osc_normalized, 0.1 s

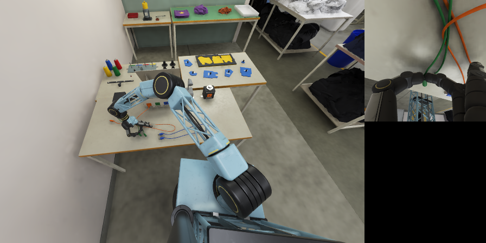R 426 611 27, -18 -32 -93, 75 -66 8, 0, tips 0 -15 158, 30 111 168, 0 8 161, -30 109 169. Base. Camera 9 211 931, 53 5 -85, 9 -100 0

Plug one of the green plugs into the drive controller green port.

[0.002, 0.000, 0.014, 0.000, 0.000, 0.000, 1.00, 0.000, 0.006, 0.000, 0.000, -0.006, 0.002, 0.000, -0.007, -0.005, 0.000, -0.006, 0.006, 0.000, 0.000, 0.000]
